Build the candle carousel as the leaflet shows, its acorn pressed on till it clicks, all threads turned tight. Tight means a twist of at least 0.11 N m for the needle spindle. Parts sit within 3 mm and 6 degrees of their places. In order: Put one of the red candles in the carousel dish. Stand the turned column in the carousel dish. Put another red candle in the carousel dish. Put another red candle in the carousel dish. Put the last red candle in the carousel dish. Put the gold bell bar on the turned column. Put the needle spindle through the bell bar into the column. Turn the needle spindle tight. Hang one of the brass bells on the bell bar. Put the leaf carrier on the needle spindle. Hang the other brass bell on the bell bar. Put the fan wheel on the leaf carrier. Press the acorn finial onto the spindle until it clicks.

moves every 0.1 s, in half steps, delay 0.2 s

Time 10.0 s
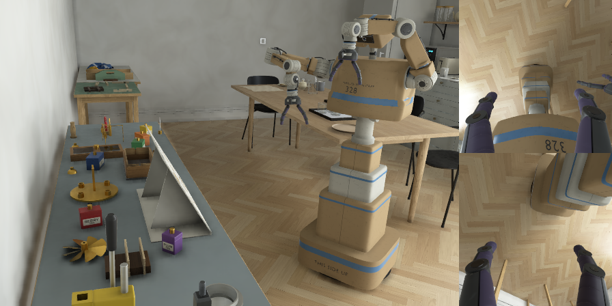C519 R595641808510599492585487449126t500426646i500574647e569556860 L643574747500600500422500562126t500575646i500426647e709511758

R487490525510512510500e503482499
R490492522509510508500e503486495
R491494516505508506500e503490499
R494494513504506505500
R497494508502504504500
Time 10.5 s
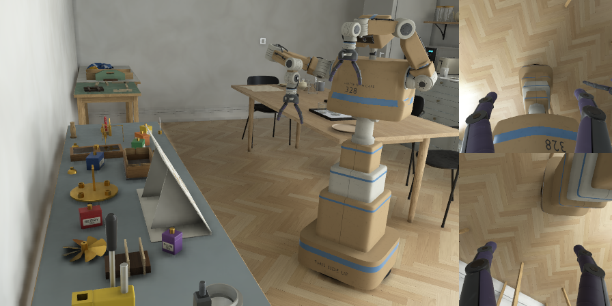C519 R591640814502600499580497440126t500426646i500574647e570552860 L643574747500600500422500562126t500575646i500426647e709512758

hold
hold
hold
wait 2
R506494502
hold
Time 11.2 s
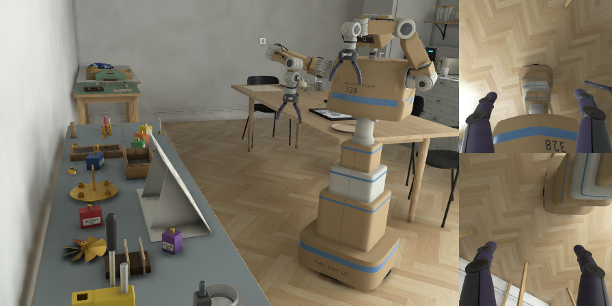C519 R590640816500600500578500438126t500426646i500574647e570551861 L643574747500600500422500562126t500575646i500426647e709512758

hold
hold
L512506486500494500500t500488500i500512500
L522518471500488500500
L532540457500476500500t500489500i500511500
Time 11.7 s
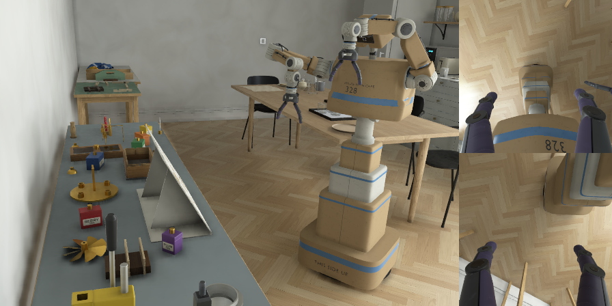C519 R590639816500600500578500438126t500426646i500574647e570551861 L644574746500600500421500561126t500572646i500429647e709511758

L537562450499466502500t500493499i500510499
L540578450499458502500t500494500i500511500
L540586450500452500500t500495500i500511500e507524420
L537590450500448500500t500494500i500512500
L536592452500446500500t500493500i500512500
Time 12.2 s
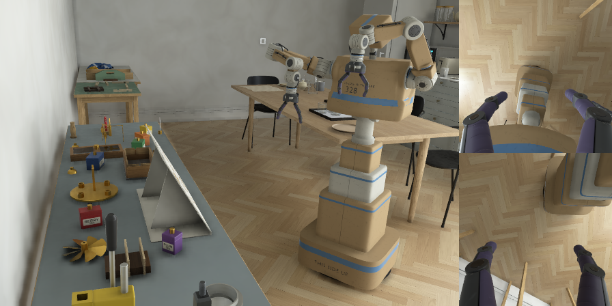C519 R591639816500600500578500438126t500426646i500574647e570551861 L652592733500600501406500533093t500557646i500447647e713513742

L535592453497446501500t500492500i500512500
L537594453497446501500t500492500i500512500
L536590452500450500500t500492500i500512500
L538588448500452500500t500492500i500512500
L537576450499458502500t500492500i500512500
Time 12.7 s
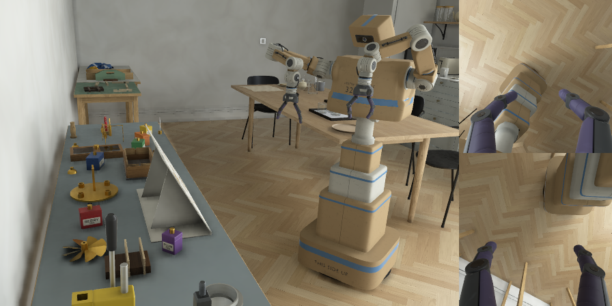C519 R591639816500600500578500438126t500426646i500574647e570551861 L661616721500600501401500486064t500545646i500465647e715524722

L535560453499468502500t500489500i500507500e514548449
L528536463499478502500t500488500i500505500e514540459
L521518473498488499500t500488500i500504500e512530469
L513504487498494499500t500494500i500502500
Lt500493498i500514496
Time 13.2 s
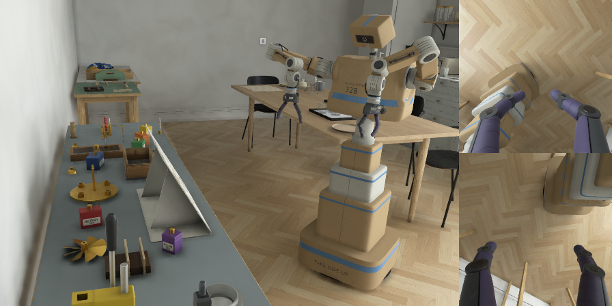C519 R591639816500600500578500438126t500426646i500574647e570551861 L668630710500600500408500461039t500531646i500476647e718533712

L503498499t500495500i500501500
Lt500491498i500511497
L503496499t500498501i500495502
R503486499e495512497 L502486501e501506491
R504470501e489516498 L502470501e504502483
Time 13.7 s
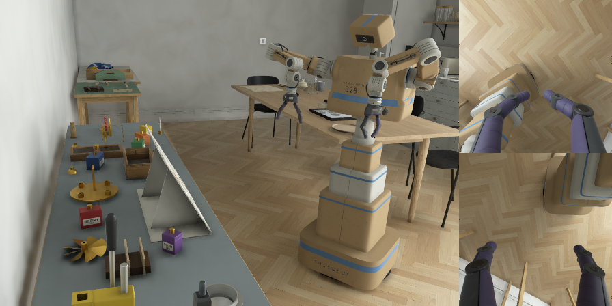C519 R591639816500600500578500438126t500426646i500574647e570551861 L668631709500600500409500459018t500520645i500485645e719535710

R503454502e491502499 L503456502e504492481
R502446501e497474498 L504446501e503484485
R503444499e501458496 L504444501e501482488
R503448499e501454496 L503448499e500482490
R504456501e499456494 L502458501e495486489
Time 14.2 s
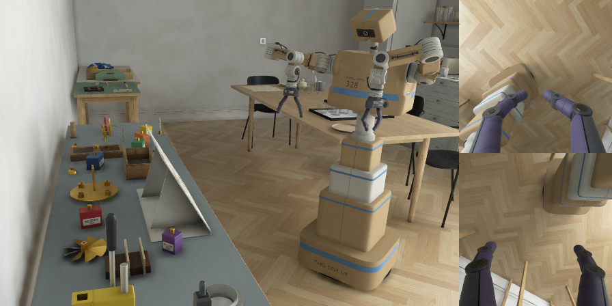C519 R590630816500600500578499438126t500426646i500574647e569551862 L668621709500600500409500459026t500522646i500479647e720533706

R503472502e500466493 L502474501500500500500e494496488
Le497510491
L504498501
hold
hold
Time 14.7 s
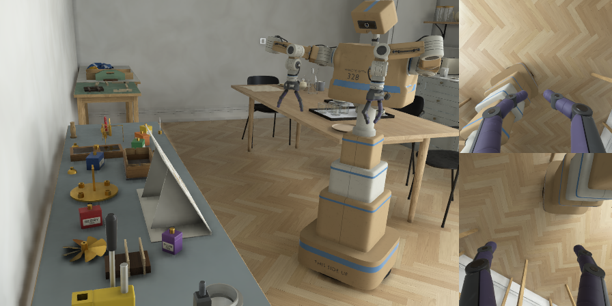C519 R591623816500600500578500438126t500426646i500574647e569541862 L668614709500600500409500459026t500522646i500479647e720531703

hold
hold
B502499499
B504498497
B506496495
B509495494
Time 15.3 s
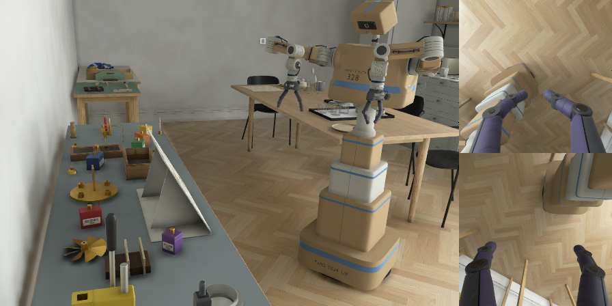C519 R590622816500600500578500438126t500426646i500574647e568542862 L668614709500600500409500460026t500522646i500479647e719531703

B511493492
R503496499 B514492490
B516490488
B518489487
B520488485
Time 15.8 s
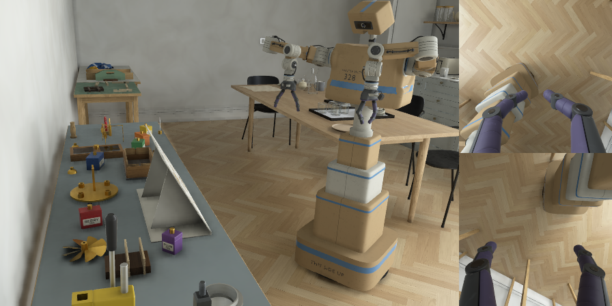C519 R584622817500600500577500436126t500426646i500574647e563542863 L659614708500600500407500462026t500522646i500479647e709531700

B523486483
B525485482
B527484480
B529483479
B531481477
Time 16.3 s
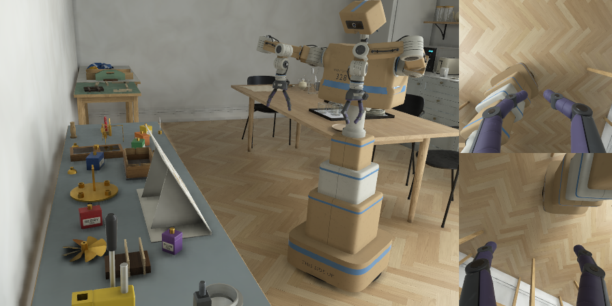C519 R572622819500600500573500431126t500426646i500574647e553542867 L640614705500600500405500468026t500522646i500479647e688531695

B533480476
B534479475
B536478473
B538477472
B539475471
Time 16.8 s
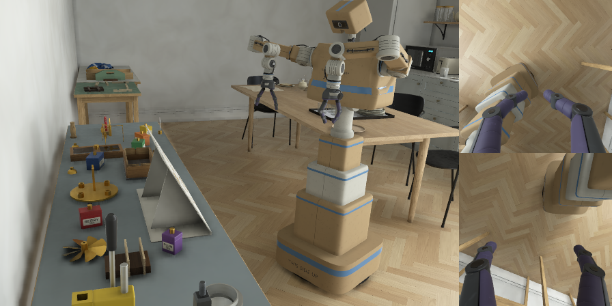C519 R556622823500600500567500426126t500426646i500574647e542542872 L615614704500600500403500475026t500522646i500479647e665531690

B541474470
B542474469
B543474468
B545472467
B546471467
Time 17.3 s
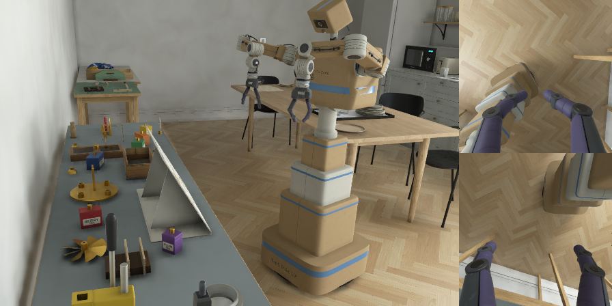C519 R533622831500600500558500418126t500426646i500574647e523542883 L577614707500600500401500487026t500522646i500479647e621531687

B547470465
B548470464
B547470465
B548470464
B549470464
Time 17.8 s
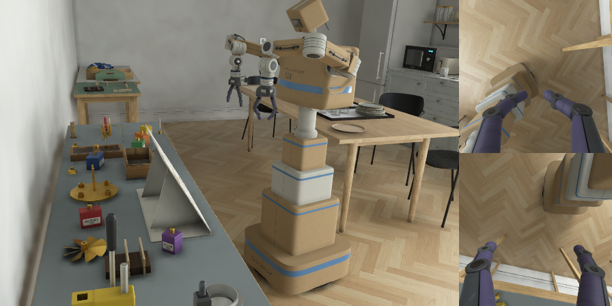C519 R509622843500600500547500412126t500426646i500574647e505542896 L537614714500600500400500499026t500522646i500479647e578531689

B551469463
B551468462
B551467462
B551467462
B551468462
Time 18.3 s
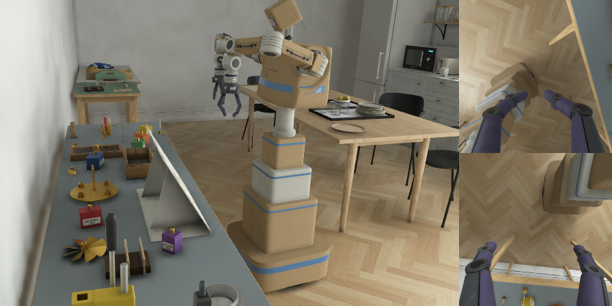C519 R488622857500600500536500407126t500426646i500574647e492542908 L501614726500600500401500511026t500522646i500479647e543531695

B550469463
B550469463
B549469463
B550468463
B549469464
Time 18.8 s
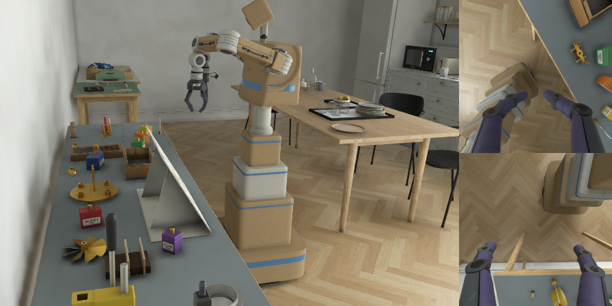C519 R464622878500600500522500402126t500426646i500574647e475542930 L457614746500600500403500526026t500522646i500479647e489531711

B548470465
B547471465
B546472466
B545472467
B544472467
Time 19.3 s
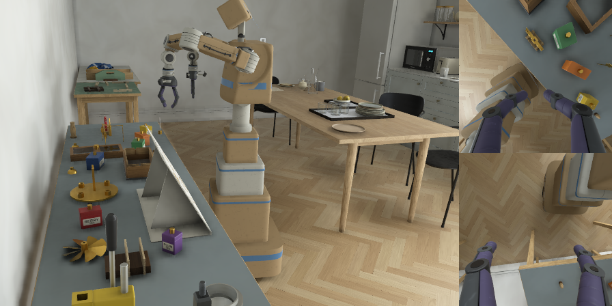C519 R447622897500600499510499401126t500426646i500574647e465542945 L425614767500600500407500537026t500522646i500479647e457531726

B543473468
B543473469
B541475470
B539476471
B538477472
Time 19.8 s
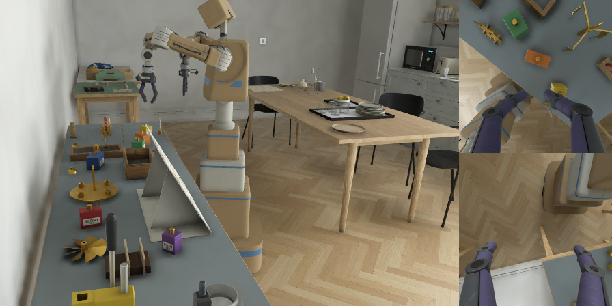C519 R433622918500600500498500400126t500426646i500574647e457542964 L396614792500600500412500548026t500522646i500479647e423531747

B536478474
B534479475
B532480476
B531481477
B528482479
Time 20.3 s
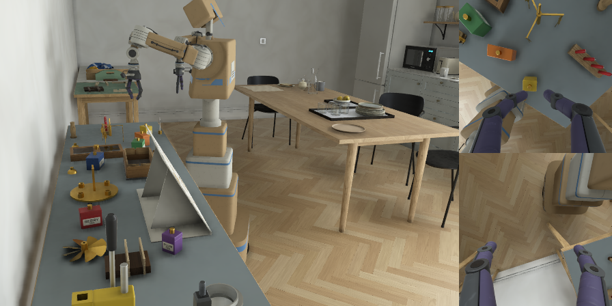C519 R423622937500600499489499401126t500426646i500574647e451542980 L373614815500600500417500556026t500522646i500479647e396531767

B526484481
B525485482
B523486483
B520488485
B518489487
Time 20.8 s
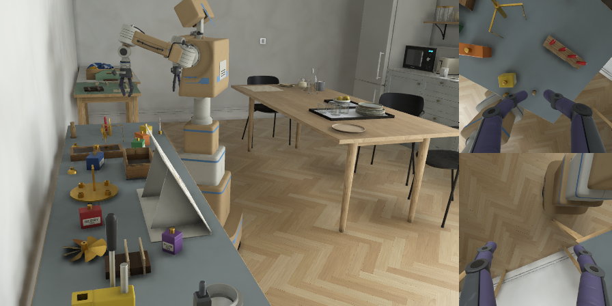C519 R417622952500600500481500402126t500426646i500574647e448542992 L358614833500600500422500562026t500522646i500479647e377531785

B515491489
B514492490
B511494492
B508495494
B506496495
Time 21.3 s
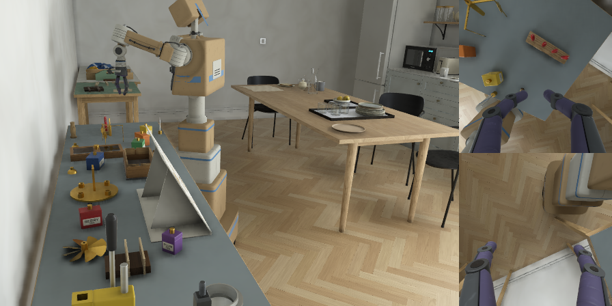C519 R414622961500600500477500403126t500426646i500574647e447542999 L350614846500600500425500566026t500522646i500479647e366531796

B504497497
hold
hold
hold
L496502479500494500500e501496490
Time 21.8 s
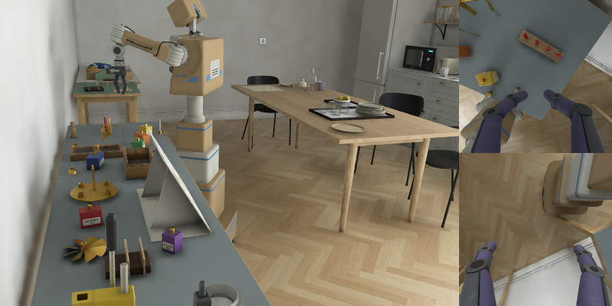C519 R413622964500600500475500403126t500426646i500574647e446542999 L347614850500600500426500567026t500522646i500479647e363531800

L489510460500488500500e502492473
L481524434500478500500e503494456
L475540417500466500500e500510443
L474554408500458500500
L472562409500454500500
